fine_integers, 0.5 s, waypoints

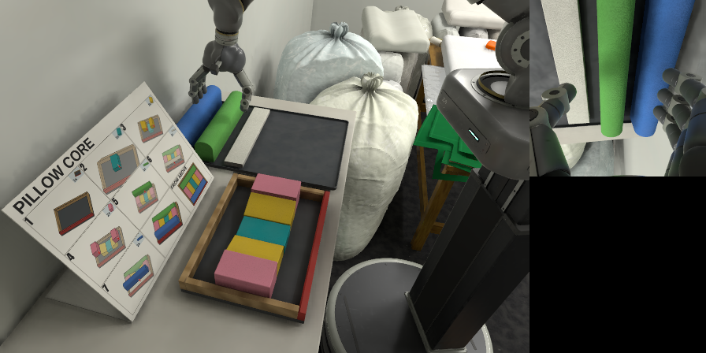R 650 -335 1028, 13 -5 -99, 93 -33 14, 115, tips 0 -71 176, 30 68 178, 0 68 178, -30 68 178. Base. Camera 597 624 1572, -6 -74 -66, -100 7 2
65042,-33497,102766,24632,17496,1184,11525,0,-7065,17583,3034,6803,17836,0,6790,17819,-3034,6781,17783,0,0,0

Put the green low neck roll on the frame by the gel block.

65159,-33447,99825,24631,17497,1187,7929,0,-5625,17587,3034,4540,17832,0,4434,17815,-3034,4325,17780,18,-2,1
